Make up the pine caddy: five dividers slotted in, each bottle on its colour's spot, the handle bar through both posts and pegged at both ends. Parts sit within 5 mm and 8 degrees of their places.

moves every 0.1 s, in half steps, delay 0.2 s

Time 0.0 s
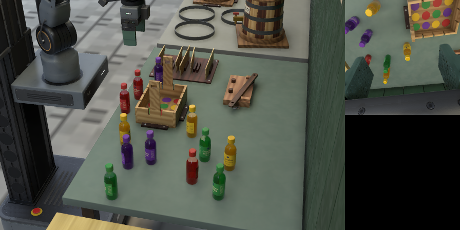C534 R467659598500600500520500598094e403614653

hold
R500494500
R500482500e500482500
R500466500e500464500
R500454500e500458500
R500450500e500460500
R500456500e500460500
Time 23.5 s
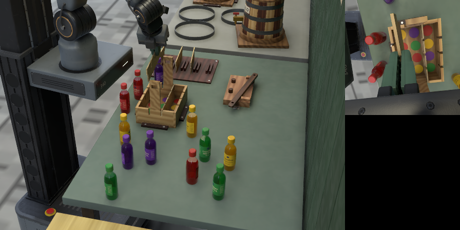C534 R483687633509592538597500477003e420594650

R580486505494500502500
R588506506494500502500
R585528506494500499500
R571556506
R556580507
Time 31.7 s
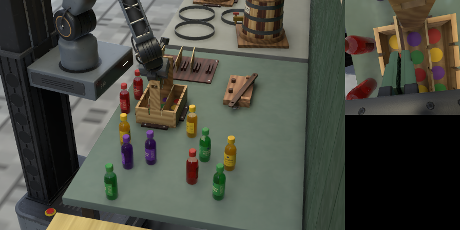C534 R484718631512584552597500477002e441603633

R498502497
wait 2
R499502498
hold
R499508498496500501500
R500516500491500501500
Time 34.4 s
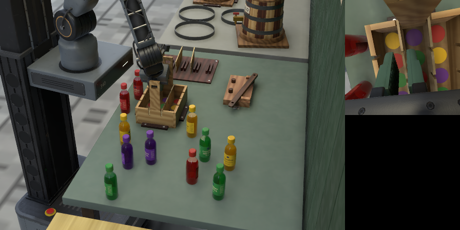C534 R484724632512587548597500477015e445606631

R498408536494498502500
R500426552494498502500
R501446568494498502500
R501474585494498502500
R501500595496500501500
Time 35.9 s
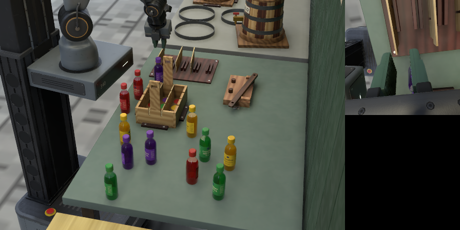C534 R484713695506595531598500479022e432597662

R501514529
hold
hold
hold
R493514490512502499500
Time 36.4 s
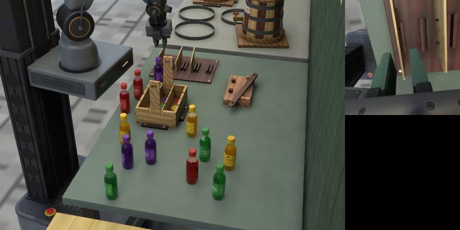C534 R484718705506595529598500480022e439600670

R486526480520502498500
R486532473524504495500
R488532476524504495500
R492534486515502494500
R498536494
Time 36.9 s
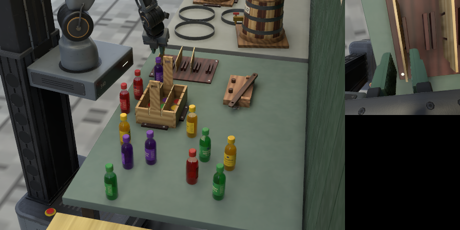C534 R482723701509590543597501477022e443601668

R500522500500500500500
hold
R500500500
R500500500500500500478
hold
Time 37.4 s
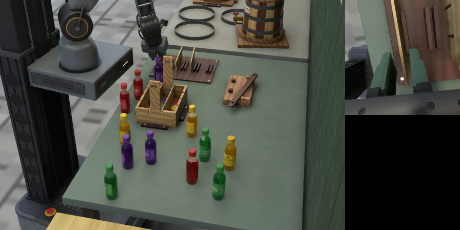C534 R481729700511587548597500477022e450605668

hold
hold
hold
hold
hold
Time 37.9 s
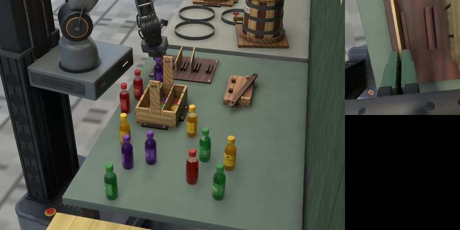C534 R481729700511587547597500477003e450605668

hold
R500480500
R499460498500498500500
R492452486500492500500
R488456472502486499500
R480462455502476499500
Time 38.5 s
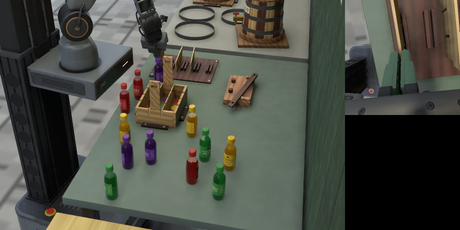C534 R481725700511587547597500477002e446603666

R472470439501468502500
R473476431501464502500
R476476429501462502500
R481476428501462502500
R485476427502462499500
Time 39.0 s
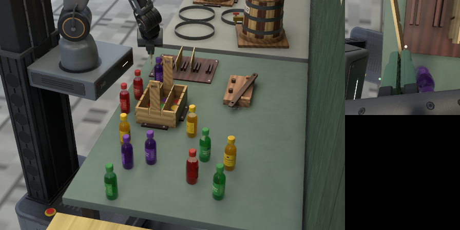C534 R475714684498587550600500505002e435597658

R492474427502462499500
R497474426501462502500
R504472426501462502500
R509472427501464502500
R515474428501462502500
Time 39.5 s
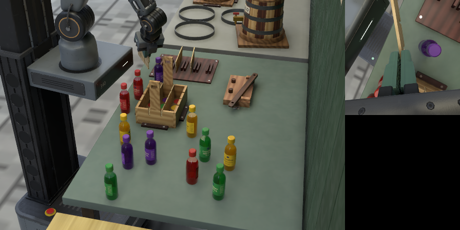C534 R471707665482586547593500537002e431596651

R522474431501462502500
R529478430501462502500
R535484431503462500500
R541492434503462500500
R546502438501462502500
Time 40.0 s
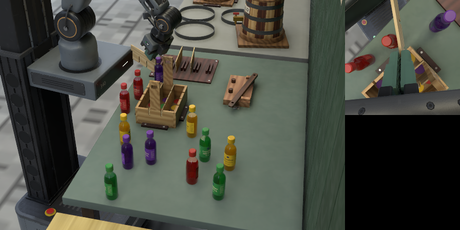C534 R476700644465586538575501567002e436598646

R548516444500462500500
R549528448500462500500
R545538453501464502500
R544546459501464502500
R538544468502470499500
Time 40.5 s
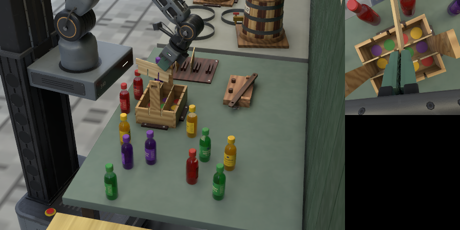C534 R489703626452585522543501590002e450606640

R528532478502478499500
R515518490500488500500
hold
hold
hold
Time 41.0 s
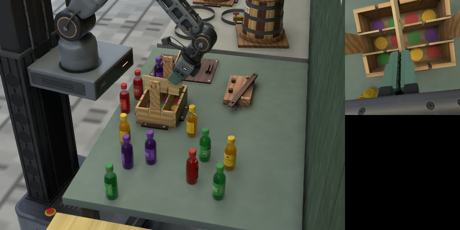C534 R497711619447584512524501597002e461616636

R501508502
R501516502499498498500
R501522502
R498524501
R499532498
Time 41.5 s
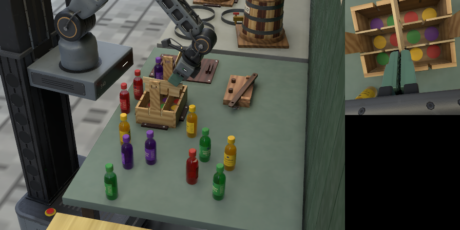C534 R497713619448585512523501597002e462616636

R500536500
R503528500
R504514499
R500510500501500494500
R497512500499500491500
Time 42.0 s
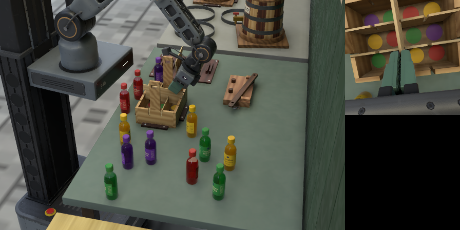C534 R497721620448584512523501597002e465620635

R496520501497500490500
R496528501499500491500
R497532500498500494500
R498532501498500494500
R500520500
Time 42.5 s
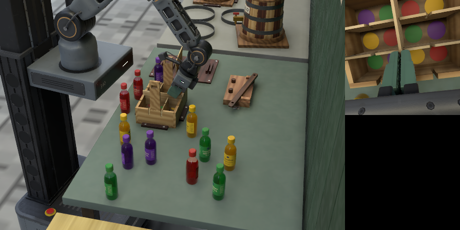C534 R496726620454588511523500597002e465620635

hold
R500506500
hold
R500506500499500498513
hold
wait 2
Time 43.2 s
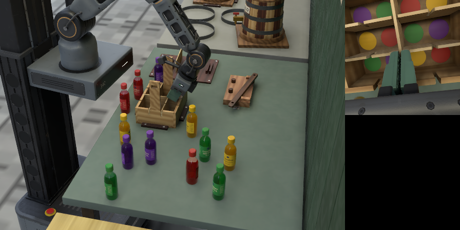C534 R496729620455589510523501597002e466621634

hold
hold
hold
hold
R500474500
R501452502500502500500
